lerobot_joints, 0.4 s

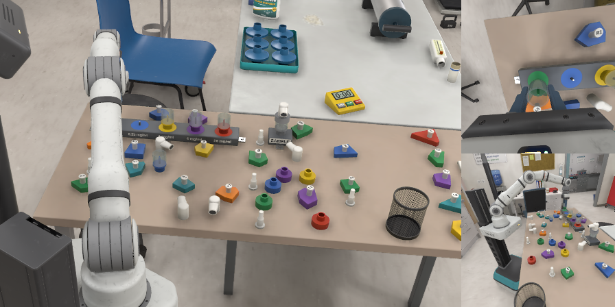R joints -42 51 58 0 72 13, 580 465 90, 0 1 -100, 48 -88 -1, 40. Torso joints 555. Base. Camera -646 -695 1109, 70 41 -58, 54 -84 5
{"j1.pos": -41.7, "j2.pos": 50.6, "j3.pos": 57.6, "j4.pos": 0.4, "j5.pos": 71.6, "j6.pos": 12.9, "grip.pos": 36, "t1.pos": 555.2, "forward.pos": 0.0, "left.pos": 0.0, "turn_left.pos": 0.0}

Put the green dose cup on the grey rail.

{"j1.pos": -41.6, "j2.pos": 51.4, "j3.pos": 58.4, "j4.pos": 0.4, "j5.pos": 69.9, "j6.pos": 12.9, "grip.pos": 23, "t1.pos": 555.2, "forward.pos": -0.2, "left.pos": 0.0, "turn_left.pos": 0.0}
